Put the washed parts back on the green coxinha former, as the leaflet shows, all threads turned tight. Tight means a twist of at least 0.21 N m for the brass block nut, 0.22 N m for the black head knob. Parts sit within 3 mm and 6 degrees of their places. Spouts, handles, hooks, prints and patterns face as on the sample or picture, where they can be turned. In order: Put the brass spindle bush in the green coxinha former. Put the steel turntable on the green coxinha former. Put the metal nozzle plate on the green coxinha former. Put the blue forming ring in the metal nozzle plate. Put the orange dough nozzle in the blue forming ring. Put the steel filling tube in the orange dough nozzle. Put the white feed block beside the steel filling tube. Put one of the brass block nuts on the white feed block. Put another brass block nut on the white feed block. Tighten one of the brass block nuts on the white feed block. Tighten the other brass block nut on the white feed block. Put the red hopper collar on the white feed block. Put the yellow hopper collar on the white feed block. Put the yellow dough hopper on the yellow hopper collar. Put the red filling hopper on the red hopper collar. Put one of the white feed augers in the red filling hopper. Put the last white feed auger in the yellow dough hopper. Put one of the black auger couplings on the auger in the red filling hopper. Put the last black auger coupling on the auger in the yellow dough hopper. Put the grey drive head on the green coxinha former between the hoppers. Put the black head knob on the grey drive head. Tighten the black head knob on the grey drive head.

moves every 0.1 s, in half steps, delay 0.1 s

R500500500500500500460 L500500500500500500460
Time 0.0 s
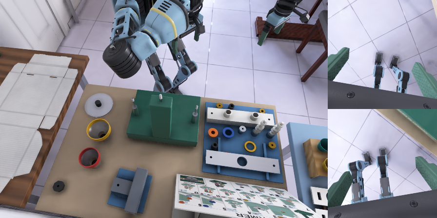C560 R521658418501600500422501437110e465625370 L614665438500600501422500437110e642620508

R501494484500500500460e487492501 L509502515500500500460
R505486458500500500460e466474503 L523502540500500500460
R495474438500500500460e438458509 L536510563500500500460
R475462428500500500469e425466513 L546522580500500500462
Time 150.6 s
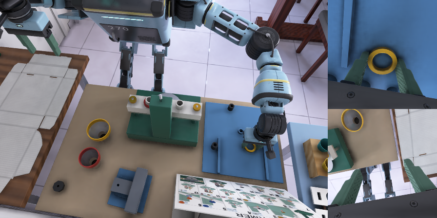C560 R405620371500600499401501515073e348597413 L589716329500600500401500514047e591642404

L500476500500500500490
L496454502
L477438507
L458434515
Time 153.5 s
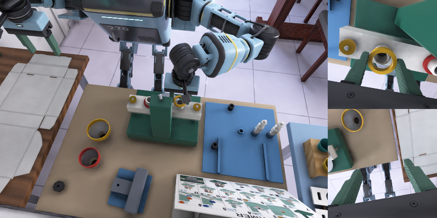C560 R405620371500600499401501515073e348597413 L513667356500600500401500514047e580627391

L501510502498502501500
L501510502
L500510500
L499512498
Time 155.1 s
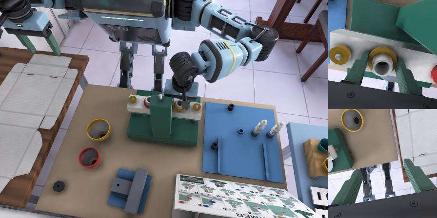C560 R405620371500600499401501515073e348597413 L513676356500600499401500515047e581630391

L500500500
hold
hold
hold
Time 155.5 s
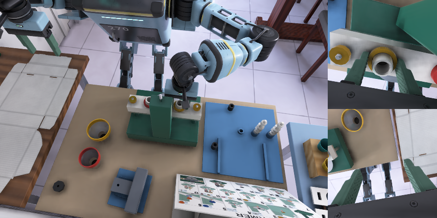C560 R405621371500600499401501515073e348597413 L513676356500600499401500515047e581630391

hold
hold
L500500500500500500526
hold
hold
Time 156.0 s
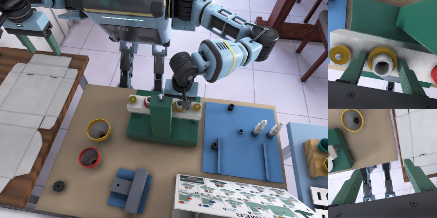C560 R405620371500600499401501515073e348597413 L513676356500600499401500515062e581630391

hold
L500494500
L500472500
L496448502
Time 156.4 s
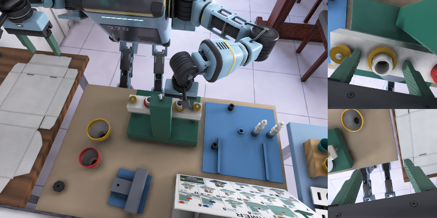C560 R405620371500600499401501515073e348597413 L513675356500600499401500515073e581630391

L487428506
L468424511
L439440515
L414464518502500499500e434470454
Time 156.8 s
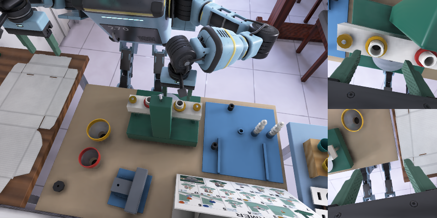C560 R405620371500600499401501515073e348597413 L508660357500600499401500515073e578625389

L399486516e424474452
L396502509e418486452
L397514502e413496455
L397516493e409494461
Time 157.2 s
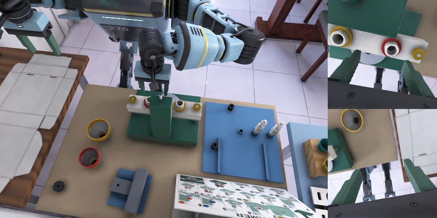C560 R405621371500600499401501515073e348597413 L487658360501600500401501515073e562620379

L397522487
L399528483
L402530480
L404534474
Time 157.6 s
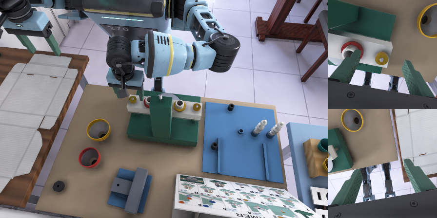C560 R405620371500600499401501515073e348597413 L465663357501600500401501515073e542620371

L406538469
L411544465500500500500
L416548462e410516500
L422556461
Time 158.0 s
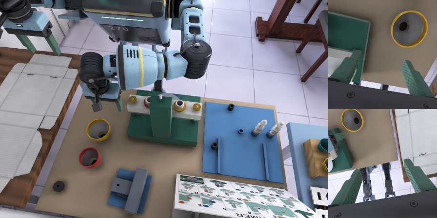C560 R405620371500600499401501515073e348597413 L445671350501600500401501515073e522624368

L432562463
L446570470
L467566478
L484554485
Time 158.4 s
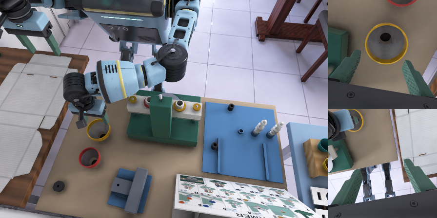C560 R405621371500600499401501515073e348597413 L432685343501600500401501515073e505630369

L495530494
hold
hold
L502500499
hold
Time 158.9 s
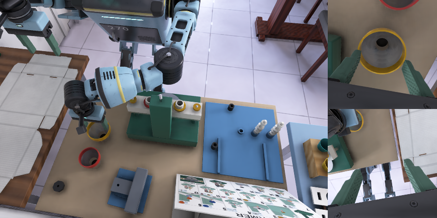C560 R405620371500600499401501515073e348597413 L430690342501600500401501515073e502634370

L500500500500500500536
L500500500
hold
hold
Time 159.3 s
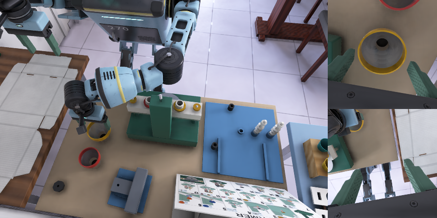C560 R405620371500600499401501515073e348597413 L430690342501600500401501515100e502634370

hold
L500518500
L502540499
L502550499502498499500
